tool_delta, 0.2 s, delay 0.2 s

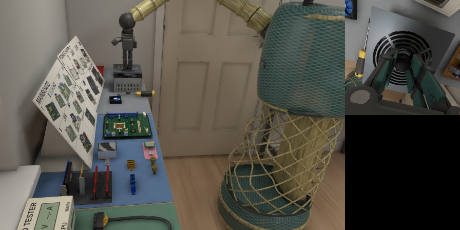R -215 497 1567, 1 100 0, -18 0 98, 28. Base. Camera 638, 3 45 89, 100 -7 0

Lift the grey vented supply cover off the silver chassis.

R504485439499500513472 B500500500
